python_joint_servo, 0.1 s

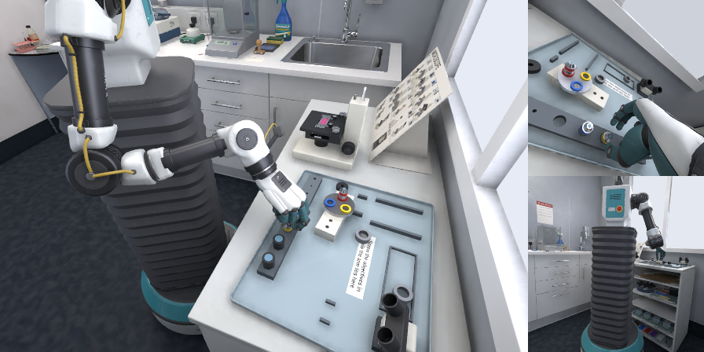R joints -17 21 116 -10 -76 56, 339 -384 883, 0 0 -100, 70 -71 0, 31, tips 14 24 124, 23 70 125, 7 70 125, -10 40 66, -21 39 59. Torso joints 449. Base. Camera 224 -801 1382, 11 76 -65, 99 -16 -3
arm.servo_j([-0.294, 0.372, 2.021, -0.174, -1.325, 0.984])
arm.gripper.move(0.031)
arm.move_thumb(0.014, 0.024, 0.124)
arm.move_index(0.023, 0.070, 0.125)
arm.move_middle(0.007, 0.070, 0.125)
arm.move_ring(-0.010, 0.040, 0.066)
arm.move_little(-0.021, 0.039, 0.059)
torso.move(0.449)
base.move(0.000, 0.000, 0.000)

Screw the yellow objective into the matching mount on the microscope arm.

arm.servo_j([-0.297, 0.348, 1.969, -0.197, -1.270, 0.985])
